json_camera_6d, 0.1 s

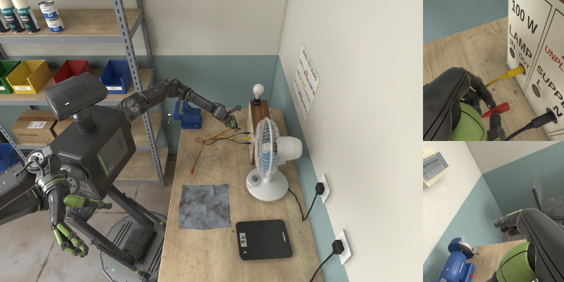R -280 206 651, 88 45 18, -19 66 -72, 96, tips 15 -12 123, 21 106 124, 4 106 125, -13 107 122, -28 104 102. L 150 -64 1578, 45 76 47, -8 56 -83, 1, tips 18 -34 106, 19 -57 108, 6 -44 63, -10 -43 56, -22 -41 51. Base. Camera 1977, -2 -71 -71
{"right": {"position": [-0.280, 0.206, 0.651], "rotation": [0.440, -0.601, -0.667, -0.191, 0.663, -0.724], "gripper": 0.096, "thumb": [0.015, -0.012, 0.123], "index": [0.021, 0.106, 0.124], "middle": [0.004, 0.106, 0.125], "ring": [-0.013, 0.107, 0.122], "little": [-0.028, 0.104, 0.102]}, "left": {"position": [0.150, -0.064, 1.578], "rotation": [0.888, -0.338, -0.311, -0.075, 0.560, -0.825], "gripper": 0.001, "thumb": [0.018, -0.034, 0.106], "index": [0.019, -0.057, 0.108], "middle": [0.006, -0.044, 0.063], "ring": [-0.010, -0.043, 0.056], "little": [-0.022, -0.041, 0.051]}, "base": [0.000, 0.000, 0.000]}

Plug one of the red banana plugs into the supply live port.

{"right": {"position": [-0.280, 0.206, 0.651], "rotation": [0.440, -0.601, -0.668, -0.191, 0.664, -0.723], "gripper": 0.096, "thumb": [0.015, -0.012, 0.123], "index": [0.021, 0.106, 0.124], "middle": [0.004, 0.106, 0.125], "ring": [-0.013, 0.107, 0.122], "little": [-0.028, 0.104, 0.102]}, "left": {"position": [0.156, -0.066, 1.581], "rotation": [0.884, -0.388, -0.260, 0.002, 0.561, -0.828], "gripper": 0.000, "thumb": [0.019, -0.038, 0.105], "index": [0.019, -0.053, 0.106], "middle": [0.006, -0.044, 0.063], "ring": [-0.011, -0.043, 0.056], "little": [-0.021, -0.041, 0.051]}, "base": [0.000, 0.000, 0.000]}
